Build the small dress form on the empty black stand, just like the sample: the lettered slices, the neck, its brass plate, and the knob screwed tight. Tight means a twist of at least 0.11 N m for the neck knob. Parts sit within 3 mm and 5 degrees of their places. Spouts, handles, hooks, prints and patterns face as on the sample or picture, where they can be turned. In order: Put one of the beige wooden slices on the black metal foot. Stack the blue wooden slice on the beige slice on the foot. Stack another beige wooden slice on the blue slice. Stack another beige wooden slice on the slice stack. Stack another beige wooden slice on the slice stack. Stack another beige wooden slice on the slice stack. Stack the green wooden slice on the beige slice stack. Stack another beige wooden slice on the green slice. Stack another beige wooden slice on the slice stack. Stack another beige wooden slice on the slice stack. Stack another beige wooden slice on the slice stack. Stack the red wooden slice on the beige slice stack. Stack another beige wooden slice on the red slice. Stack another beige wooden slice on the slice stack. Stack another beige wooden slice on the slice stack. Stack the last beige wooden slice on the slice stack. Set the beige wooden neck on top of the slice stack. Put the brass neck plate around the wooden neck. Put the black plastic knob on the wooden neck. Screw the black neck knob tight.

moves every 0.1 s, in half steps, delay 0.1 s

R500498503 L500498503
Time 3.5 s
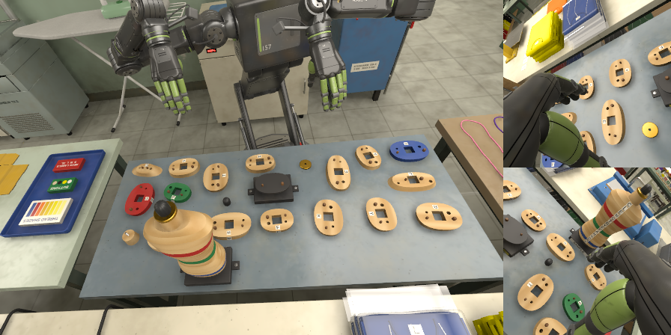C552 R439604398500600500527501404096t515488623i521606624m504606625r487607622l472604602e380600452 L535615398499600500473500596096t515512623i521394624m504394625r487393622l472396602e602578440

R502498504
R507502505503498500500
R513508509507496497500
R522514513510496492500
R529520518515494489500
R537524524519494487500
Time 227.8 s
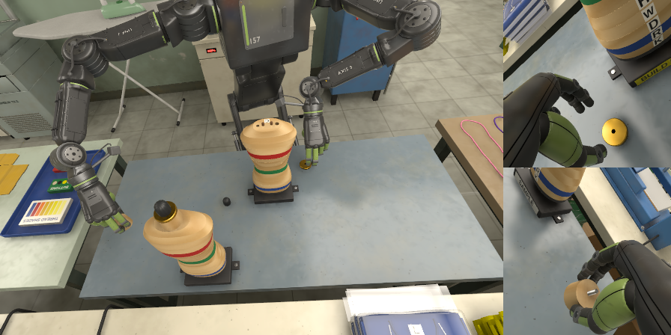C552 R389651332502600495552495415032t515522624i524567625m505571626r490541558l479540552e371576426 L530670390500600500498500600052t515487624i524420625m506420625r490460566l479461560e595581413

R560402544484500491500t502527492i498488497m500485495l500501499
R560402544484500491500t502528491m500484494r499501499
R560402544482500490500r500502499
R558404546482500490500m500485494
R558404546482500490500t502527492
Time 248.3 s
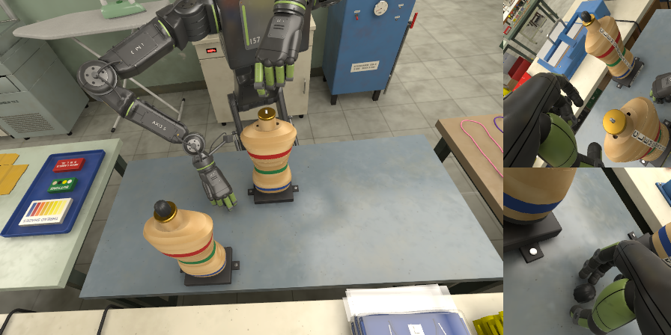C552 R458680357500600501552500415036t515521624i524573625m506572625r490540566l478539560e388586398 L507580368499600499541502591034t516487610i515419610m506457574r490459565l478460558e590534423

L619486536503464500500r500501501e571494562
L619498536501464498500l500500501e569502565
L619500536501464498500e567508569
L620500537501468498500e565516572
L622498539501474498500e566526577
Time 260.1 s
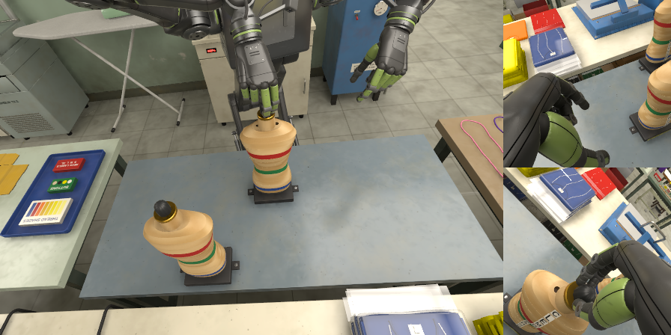C552 R497594366500600500511500401018t515530624i524561625m505564625r490543556l478542551e421527392 L549599378445584504504498600041t515493625i516418626m506457574r490460566l479461559e626561456

R497496505500568500500 L403498464500502549500t500499500e480524437
R497496505500568500500 L400498465501500547500t500500499i500497500
R496496502500568500500e568480501 L399498463499500543500
R496498502500564500500 L402498466499500536500
R497498505500552500500 L422498475500500524500
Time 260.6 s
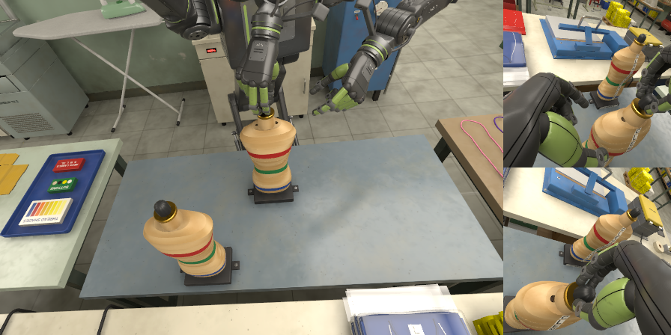C552 R497593366500600500449500414018t515530624i524561625m505564625r490543556l478542551e439521392 L521597367416554506506499600040t515491624i515416626m506457574r490460566l478461560e619567437

R497498505500536500500 L445498484500500514500t500500501
L473498493
R498498503500504500500
hold
hold
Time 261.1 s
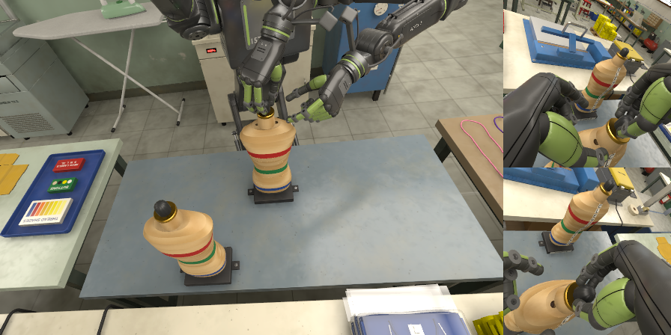C552 R497593366500600500431500428018t515530624i524561625m505564625r490543556l478542551e443521392 L512597364411545506507500600040t515491625i515416626m506457574r490460566l478461560e615568432

R496498502
hold
L494500501
L494502501
hold
hold
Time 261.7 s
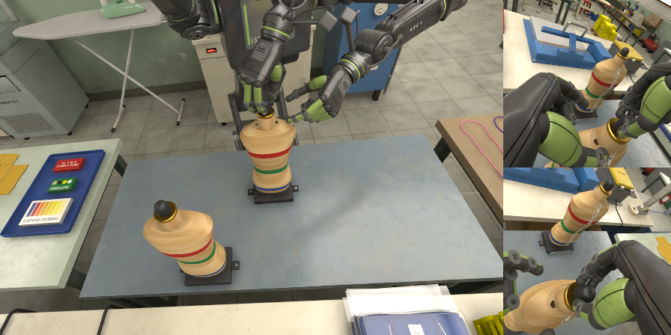C552 R496593366500600500431500428018t515530624i524561625m505564625r490543556l478542551e442521392 L512597364411546506507500600040t515491625i515416626m506457574r490460566l478461560e615569432

Rt499512496
Rt499506499i500498500m500495499
Rt500499500i500501500m500501500
Rt500498500i500503500m500502500
Rt500496500i500505500m500504500
Rt500494500i500508500m500506500r500498502l500499502
Rt500496500i500507500m500504500r500499503l500499503
Rr500498507l500499504
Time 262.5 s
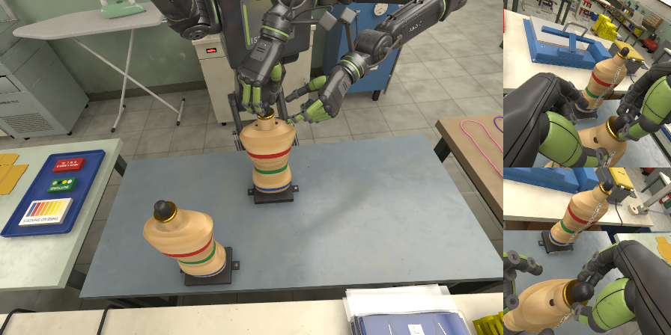C552 R496593367500600500431500428032t515523624i524569625m505571626r490542557l478541552e442521392 L512597364411546506507500600040t515491625i515416626m506457574r490460566l478461560e615569432

Rm501500499l501498506
Rr500499503
Rr500500502
Rr500500502l500500502
hold
Rr500500502 Lt500501500i500501500
R499494502500488500500 L491502503t500499500i500502500l501500499
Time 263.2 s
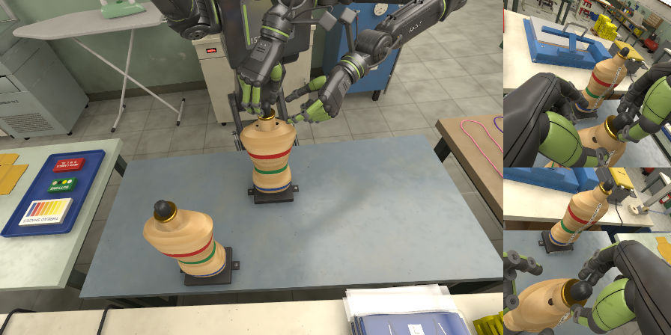C552 R496593366500600500431500428033t515523624i524571625m506570625r490540565l478539559e442521392 L512597364411546506507500600040t515491625i515416626m506457574r490460566l478461560e615569432

R497490500500468500500 L478508504t500494500i500507500m500500498r500500498l501500498
R496490499500442500500 L469512505499498502500t500499500i500502500m500500499r500500499l500500499
R494494501500420500500e422514504 L465514505t500493499i500507499m500500498r500500499l500500499
R496496499500408500500 L465514505500500500500t500501500i500497500m500500501r500500501l500500501
R497498498501404498500e401540502 L467514506
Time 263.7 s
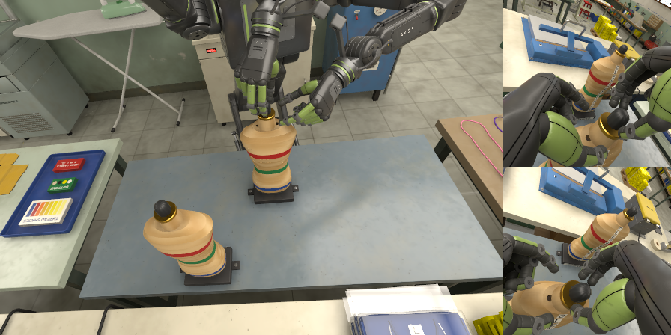C552 R496592366500600500474500403033t515523624i524571625m506571625r490540566l478539560e426524393 L505601365411545506506500600031t515486624i515423625m506456573r490460565l479461559e612576428

R498498499501404498500 L468514504t500503500
R500498500500404500500 L469516505
R502500501502406501500 L479510505
R502500501502410501500e443554502
R503500502500418500500
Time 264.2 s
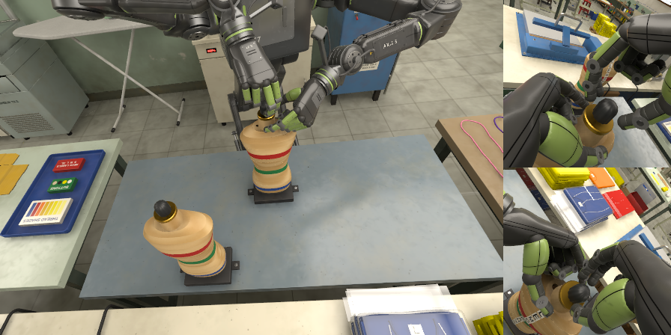C552 R496592366500600501560501420033t515523624i524571625m506571625r490540566l478539560e404539393 L498604365411545506506500600036t515489624i515418626m506457574r490460566l479461560e608582424

R502498504498434499500
R502498504500456500500
R500498503500480500500 L500498503
hold
hold
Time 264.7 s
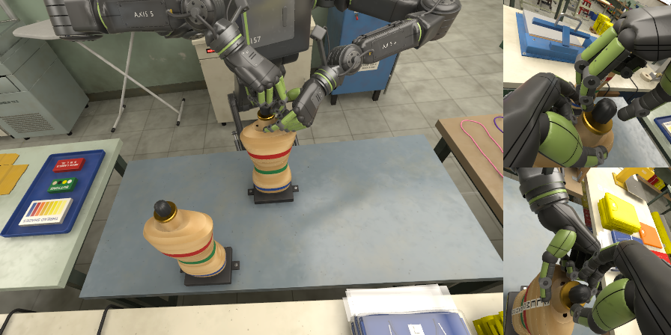C552 R497592366500600500588500452033t515523624i524571625m506571625r490540566l478539560e401545393 L498604365411545506506500600037t515489624i515418626m506457574r490460566l479461560e608582424

hold
hold
hold
R502500504 L502498504
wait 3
R503498502500476500500
